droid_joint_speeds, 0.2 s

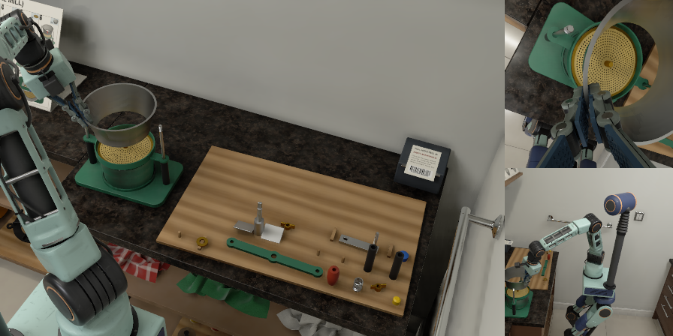R joints -71 27 -35 91 -6 64 -5, 457 295 1054, 25 -24 -94, 68 -64 35, 3. Torso joints 337. Base. Camera -432 -477 2013, 66 25 -71, 38 -92 2

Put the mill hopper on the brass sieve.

[-0.07, 0.18, -0.09, 0.18, 0.13, -0.31, 0.00, 1.00, 0.000, 0.000, 0.000, 0.00]
